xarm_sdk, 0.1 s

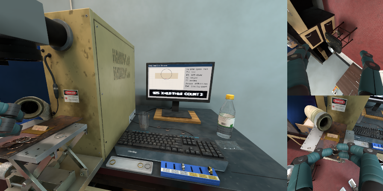R 477 40 975, 62 -49 -61, -55 -83 10, 11, tips 0 -14 129, 12 11 129, -12 15 131. L 94 322 613, 82 -8 -57, -41 60 -68, 126, tips 0 75 145, 12 -74 147, -12 -74 147. Base. Head -36 12. Camera 183 -55 1072, 79 -58 -21, -59 -81 0
right.set_servo_cartesian([477.2, 40.3, 975.5, 170.3, -51.7, -25.6])
right.set_gripper_position(72)
right.move_thumb(0.0, -14.4, 129.1)
right.move_index(11.5, 11.5, 129.2)
right.move_middle(-11.5, 15.3, 131.2)
left.set_servo_cartesian([94.3, 321.8, 612.8, -129.9, 27.6, -116.5])
left.set_gripper_position(850)
left.move_thumb(0.0, 75.1, 145.5)
left.move_index(11.5, -74.0, 146.6)
left.move_middle(-11.5, -74.0, 146.6)
base.move(0.0, 0.0, 0.0)
head.move(-36.1, 11.9)

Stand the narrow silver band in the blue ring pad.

right.set_servo_cartesian([476.1, 30.5, 974.3, 172.9, -51.0, -26.1])
right.set_gripper_position(0)
right.move_thumb(0.0, -11.0, 127.3)
right.move_index(11.5, 10.7, 128.6)
right.move_middle(-11.5, 10.8, 128.8)
left.set_servo_cartesian([94.3, 321.7, 612.9, -129.9, 27.6, -116.5])
base.move(0.0, 0.1, 0.0)
